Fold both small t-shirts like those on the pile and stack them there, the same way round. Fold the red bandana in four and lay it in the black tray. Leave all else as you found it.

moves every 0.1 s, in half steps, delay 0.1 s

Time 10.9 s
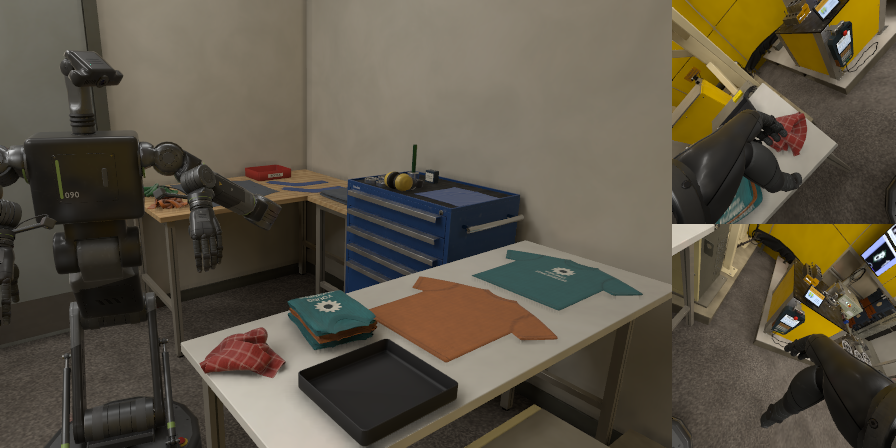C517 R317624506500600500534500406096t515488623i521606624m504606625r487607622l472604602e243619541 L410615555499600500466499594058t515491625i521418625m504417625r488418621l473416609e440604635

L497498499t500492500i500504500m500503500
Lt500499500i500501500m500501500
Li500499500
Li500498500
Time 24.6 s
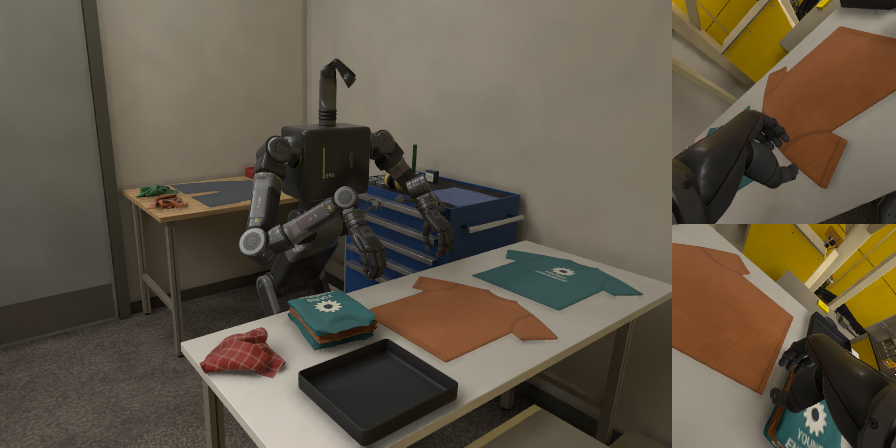C517 R526633590500600501558500418036t515522624i521572625m504573625r488573622l472575609e442622608 L582636644500600500443500582036t515479625i521428625m504428625r488427622l472425609e595621731

Le470526496
Le449540492
Le436546488
Le432546486
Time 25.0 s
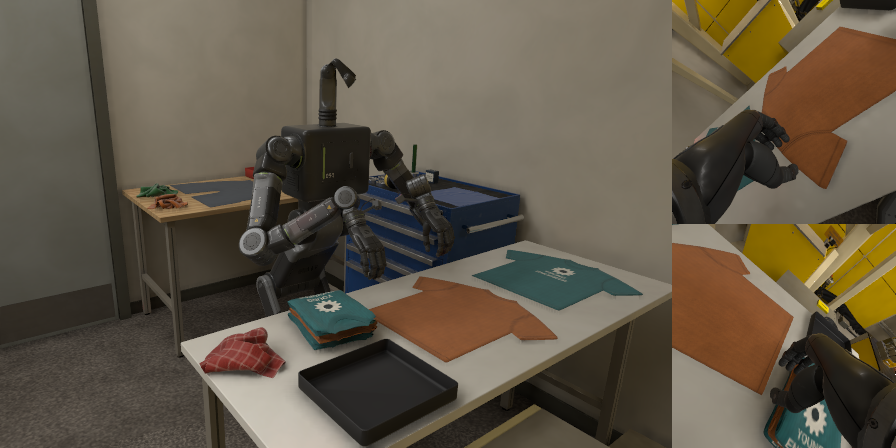C517 R526633590500600501558500418036t515522624i521572625m504573625r488573622l472575609e442622608 L583636644500600500443500582036t515479625i521428625m504428625r488427622l472425609e586627730

Le442536487
hold
hold
hold
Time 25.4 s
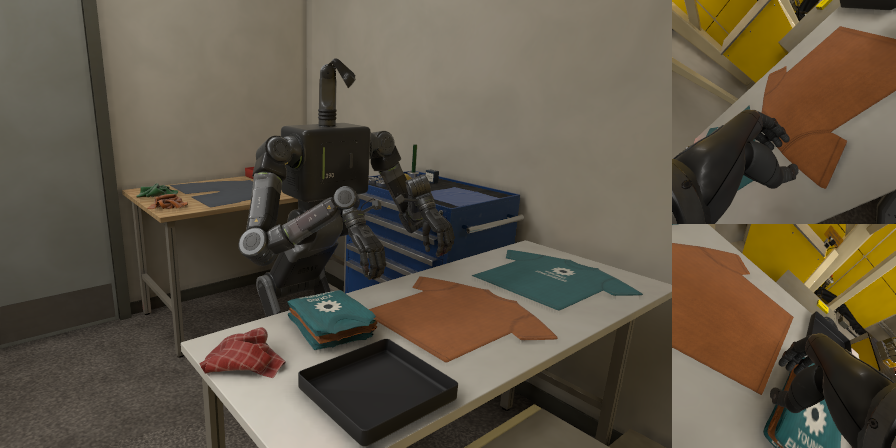C517 R526633590500600501558500418036t515522624i521572625m504573625r488573622l472575609e442622608 L582636644500600500443500582036t515479625i521428625m504428625r488427622l472425609e579632728

R502508499 L496508505
R504520495 L491516508t500499500i500501500r499501500
R506528494 L488524511
R506532494m500501500r500499500l500499500 L488528511r500501500l501501500
R507536496t501505499i500498500m500499500 L488530511500498500500m500501500
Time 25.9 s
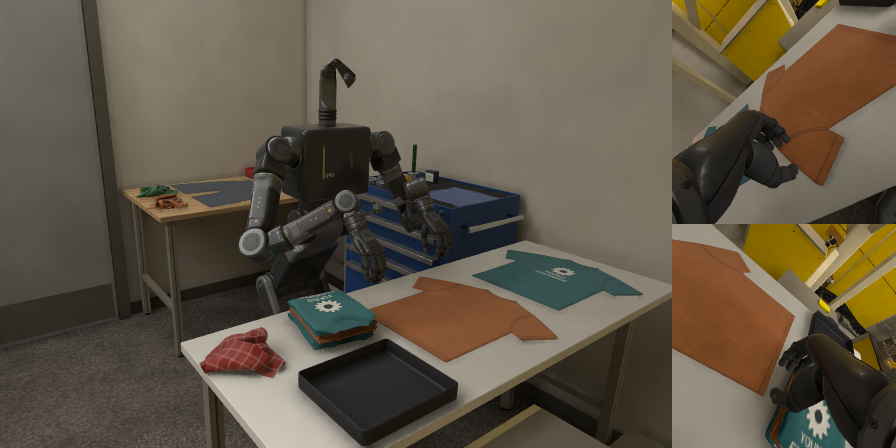C517 R527637589500600501558500418036t515522624i521572625m504573625r488573622l472575609e441623609 L581639646500600500443500582035t515478625i521428625m504428625r487427622l472425609e577633733

R506540494500498500500t500501500i500499500r500499500l500499500 L488534511m500499500r500501500
R506540494t500505499i500498500 L488536511t500499500m500501500l500501500
R504542495t500499500i500499500m500499500r500499500l500499500 L490538510m500499500r500501500
R504542495t500502500i500499500 L492540509t500495499i500503500m500501500
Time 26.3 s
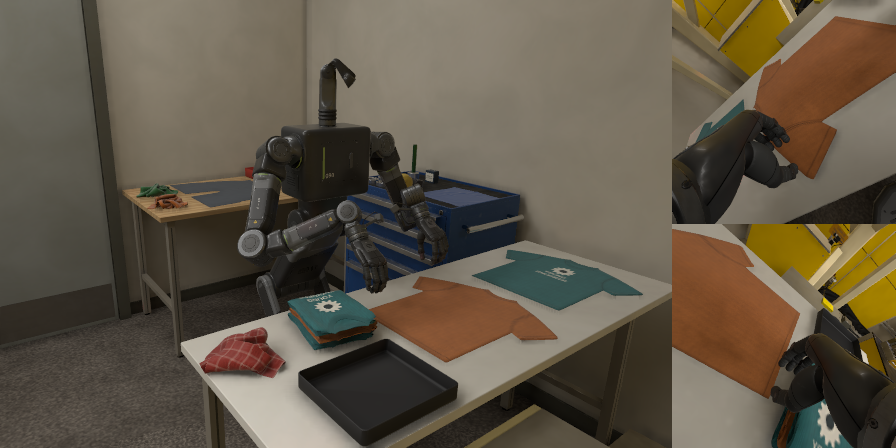C517 R528645588500600501558501419031t515525624i521571625m504572625r488572622l472574609e440624612 L578646648500600500442500581035t515478625i521429625m504428625r487428622l473426609e574633739

R502542496t501506499i500496499m500498500 L494540506t500499500i500501500m500501500
R502542499t500499500i500499500m500500501 L498540504
R502540499t500497501i500501501m500499501 L498538501500498500500m500501500
R500538500i500502501 L498536501
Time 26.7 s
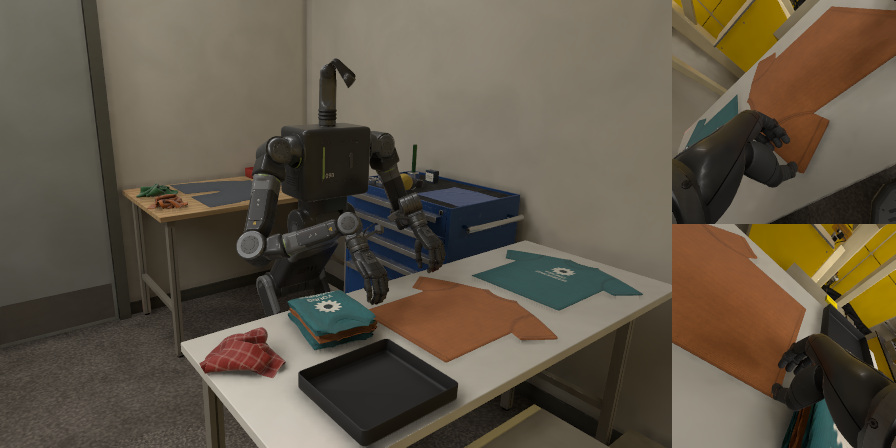C517 R529654587500600501558500419028t515527623i521569625m504571625r488571622l472573609e438626615 L578654649500600500442500581032t515476624i521430625m504429625r488429622l473427609e571634743

R500536500498498501500 L499532498
R499532498 L500528500
R499526498 L500524500
R500514500 L500514500
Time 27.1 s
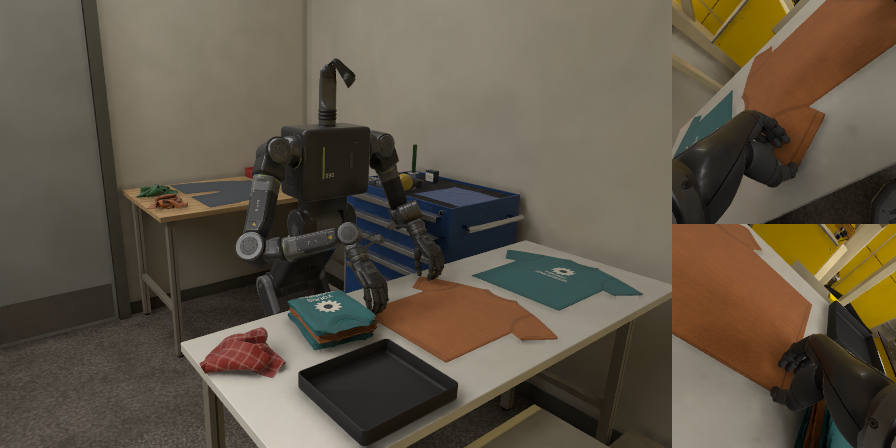C517 R529661587500600500559500419032t515524625i521570626m504570626r488571622l472573609e437627616 L577661649500600500441500581032t515476625i521430625m504429625r488429622l473427609e569634745

Rm500501500
hold
Lt500501500
Ri501501500
Rm499501500
Rt500504499i500498500m499500500r500495500l500494500 Lt500496499i500501500r500505500l500505500
R501504497t501510498i500495499m500498500r500493500l500493500 L501506497t501486497i500506499m500503499r500506500l500506500
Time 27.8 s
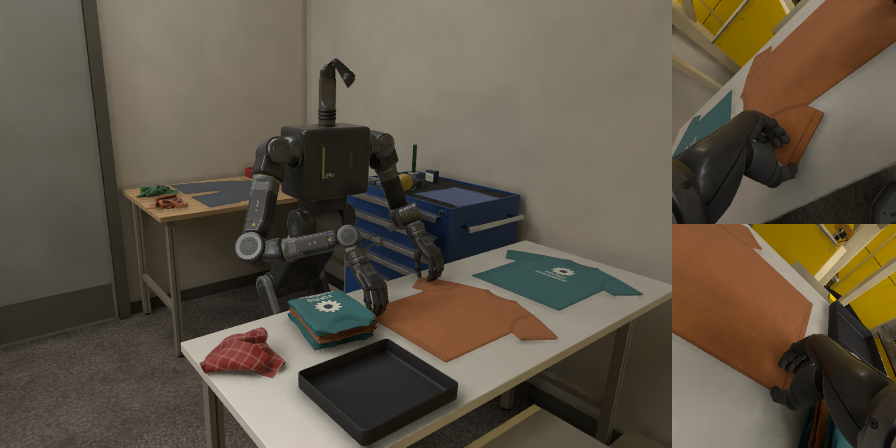C517 R529661587500600499559499419031t515524625i521570625m504570625r488571622l472573609e437627617 L577661649501600499441501581032t515477624i521430625m504430625r488429622l472427609e569634745

R502504496t501519495i500490498m500495499 L502504496t502476493i500512497m500506498
R501504495t503528490i500485496m501492498 L504504495t503469488i499517495m500509498
R502502496t503526488i499485495m500492497r500498500l500498500 L504502495i499514495m500508498r500503500l500503500
R502500496t502517492i499489496m500493498r500497500l500497500 L504500495t502486494i500511497m500506499r500504500l500504500
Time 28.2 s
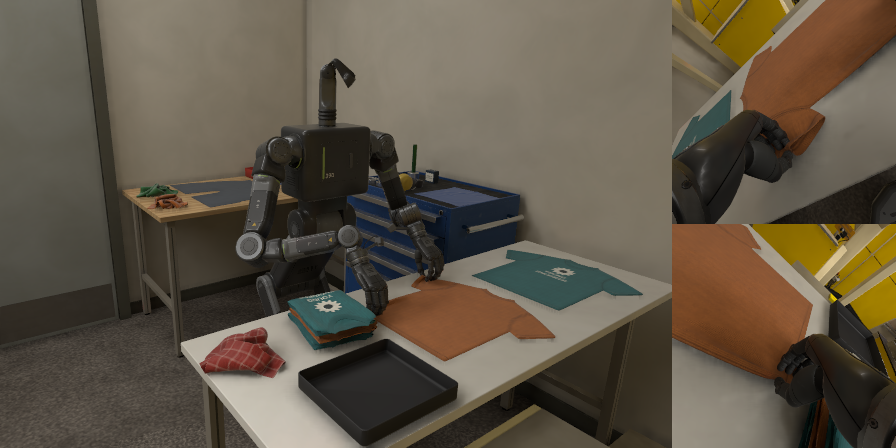C517 R530662586500600500559500419000t517546618i521559623m504563623r488564621l472566609e438627616 L578662649500600500441500581000t517454618i521440623m504437623r488435622l472432609e569634745

R502500496t502513494i499488496m500495499r500496500l500496500 L502500496t502486494i500512496m500505499r500504500l500505500
R501502495m500496500 L504500495i500514496r500504500l500504500
R503502494t502512494i500486495m500496499r500496500l501497500 L504502495t502485492i499515495m500504499r500504500l500504500
R503502494t502513494i500485495m500496499l501497500 L504502495t502485493m500504500
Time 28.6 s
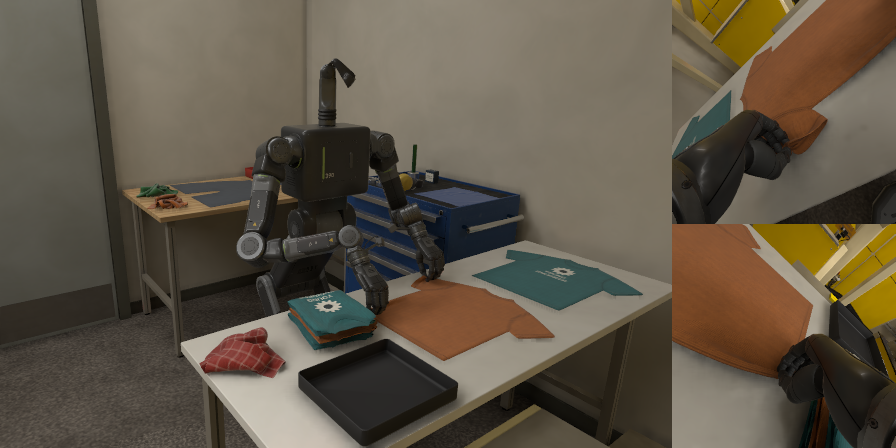C517 R530662586500600500559500419000t516549617i520560624m504558623r488560622l472562609e438627616 L579661648500600500441500581000t517452619i522440624m504442622r488440622l472438609e570634744

R503502494t502514494i500484495m500496499r500497500l500497500 L503502494t502484492i499516495r500503500l500502500
R504502495t502514493m501496499 Lt502483491i499517494m501504499l500502500
R504502495t502516493i499483494m501494499r500497500l500497500 L504502495t502482491i499518494m501505499r500502500l500502500
R504502495t502516492l500497500 L504504495r500502500l500502500
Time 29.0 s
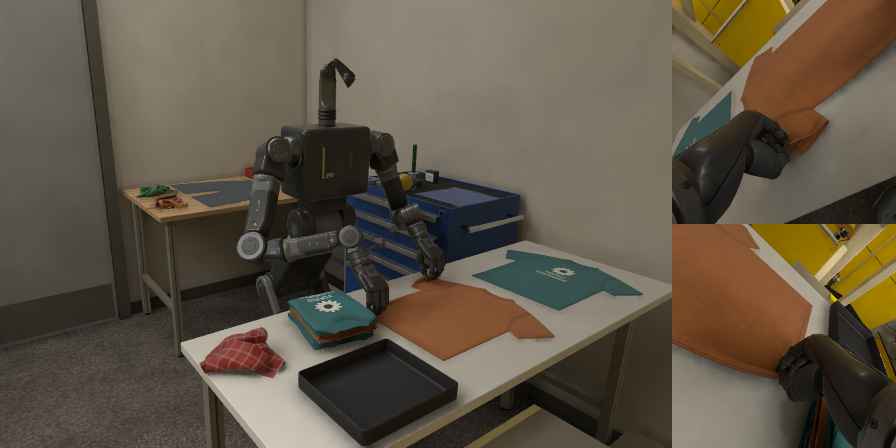C517 R531661585500600500559500419000t516550618i522558625m504557623r488557622l472559609e439627616 L579661647500600500441500581000t517453619i522440625m504444623r488443622l472441609e570634743

R504504495i498483493m500493498r500497500l500497500 L504504495t502481490i498518493m500505498r500502500l500502500
Rt502512494i497487495r500497500l500497500 Lt502480490i497518493m500505498r500502500l500502500
Rt502509496i497490496m500495498 Lt502481491i498517494
Rt503511495i497488495m500494498 Lt503481490i498518493r500501500
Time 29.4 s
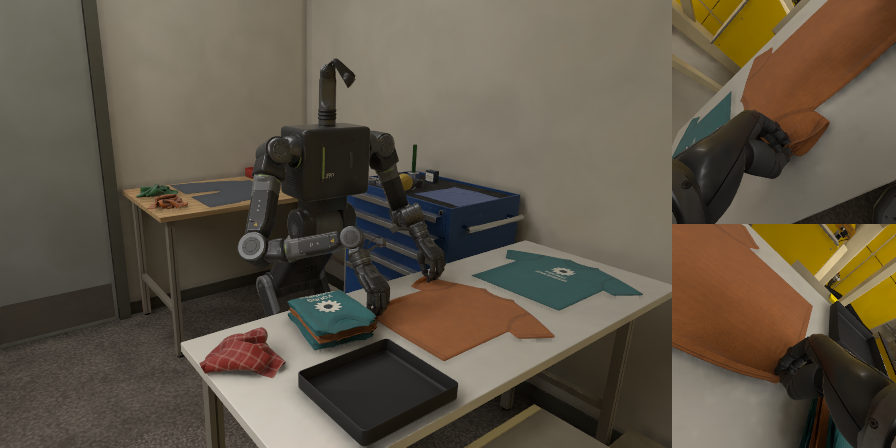C517 R531661585500600500559500419000t515552618i522555624m504556624r488553622l472555609e439627616 L579661647500600500441500581000t516453620i521441625m504444623r488446622l472444609e570634743

Rt504515492i498485493m501493497r500499500 Lt503479489i499519492m500507497r500502500l501502500
Rt504516491i499484493l500499500 Lt503478488i498520492
Rt504517491m501493497
Ri499483493
Rm500492496r500499500
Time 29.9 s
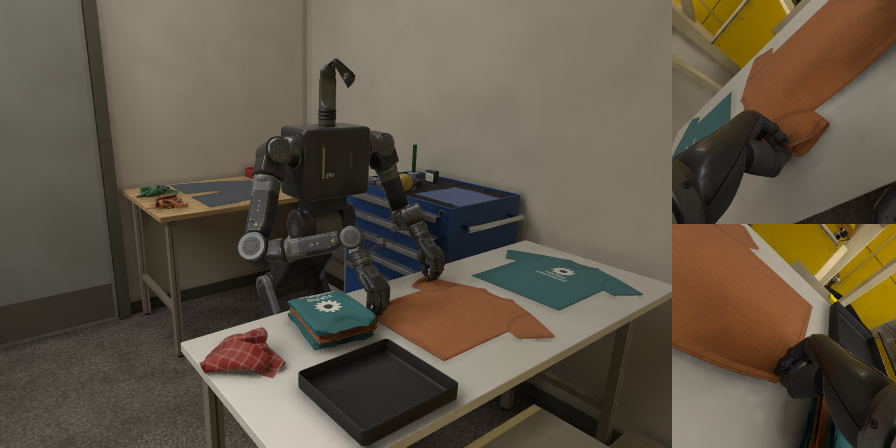C517 R531661584500600500559500419000t515553619i524553624m504556625r488552622l472553609e439627616 L579661646500600499441501581000t515453620i520441626m503445624r488448622l473446609e570634742

Rt504517490m501491496l500499500
Rm501491496r500498500
Ri496485493
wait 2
Ri497484493
R499500498 L502500499
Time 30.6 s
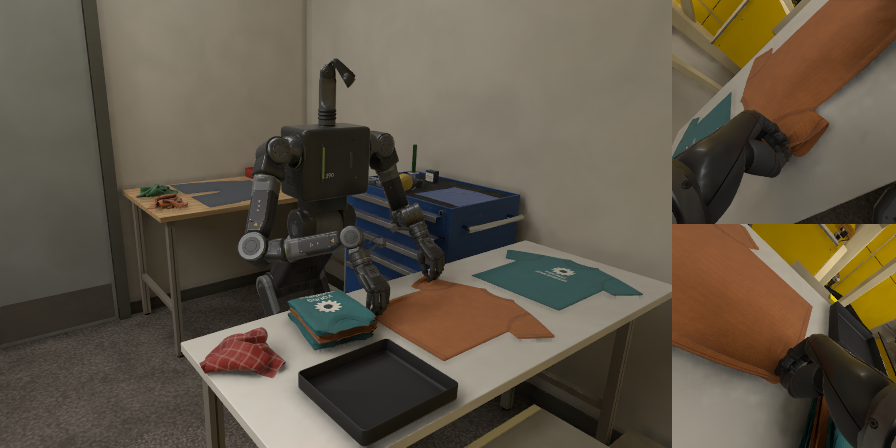C517 R531661584500600500559500419000t515553619i522554625m504555625r488550622l472553609e439627616 L579661646500600499441501581000t515453620i520441626m503445624r488448622l473446609e570634742

R501496497i499482492 L503490498503500501500
R502494496503502501500t505518490 L506478494504500502500
R502490496504502502500e506492487 L508468491
R502486496504500502500m501491496l500499500e506490487 L508464486504500502500
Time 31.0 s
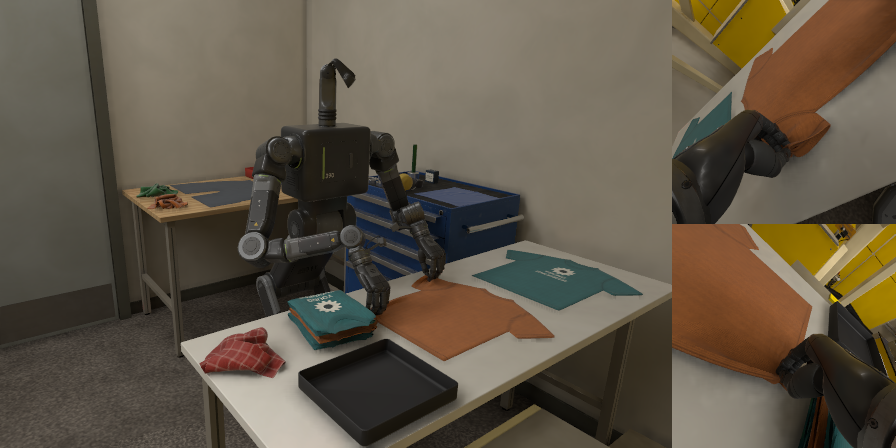C517 R531661584499600501559501419000t514553619i521555625m504555625r488550622l472553609e440627615 L580659646499600501441499581000t515453620i519441626m503445624r488448622l473446609e572634740

R503484494504500502500 L512462484
R504484495504500502500 L512460481504500502500
R505484493504500502500 L516460479504500502500
R505486493504500502500 L517460477505500504500
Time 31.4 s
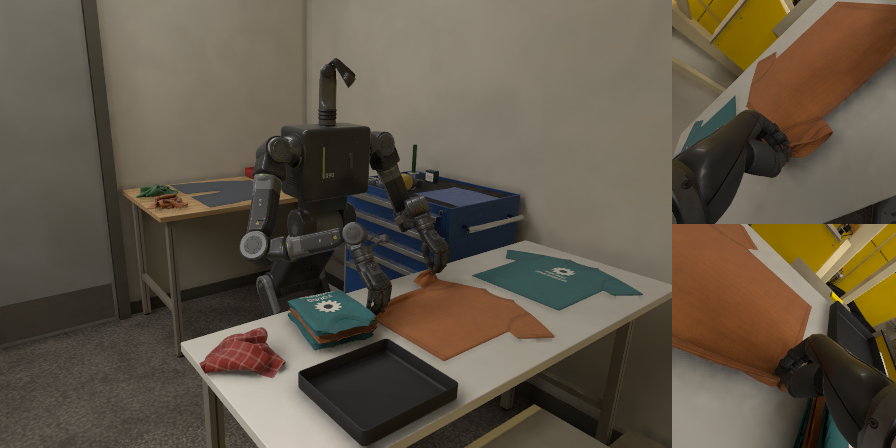C517 R532658583497600503559504419000t514553619i522554625m504555625r488550622l472552609e442625613 L582651643498600503441496581000t515453620i519441626m503445624r488448622l473446609e575633732

R506486490504500502500 L519462473
R507486492504500502500 L522464469504500502500
R508486491504500502500 L523466468504500502500
R507486489504500502500 L524468465504500502500
